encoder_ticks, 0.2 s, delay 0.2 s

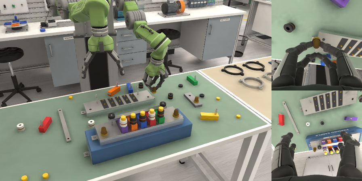R joints -22 33 52 24 53 -139 -15, 606 9 268, 0 0 -100, 0 100 0, 126, tips 18 -74 147, 18 74 147, -18 74 147, -18 -74 147. L joints 10 -18 73 37 49 -131 147, 439 255 80, -20 -7 -98, 34 -94 -1, 13, tips 18 13 146, 18 -16 146, -18 -5 146, -18 5 146. Torso joints 794. Base. Camera 1433 -18 680, -84 16 -52, 19 98 0
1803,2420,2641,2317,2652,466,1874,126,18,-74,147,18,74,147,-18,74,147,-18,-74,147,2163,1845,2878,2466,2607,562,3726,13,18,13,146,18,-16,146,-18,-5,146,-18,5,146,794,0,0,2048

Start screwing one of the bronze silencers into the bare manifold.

1803,2419,2642,2318,2652,466,1874,126,18,-74,147,18,74,147,-18,74,147,-18,-74,147,2131,1840,2876,2457,2608,587,3753,0,18,-3,139,18,7,134,-18,20,132,-18,-20,132,794,0,0,2048
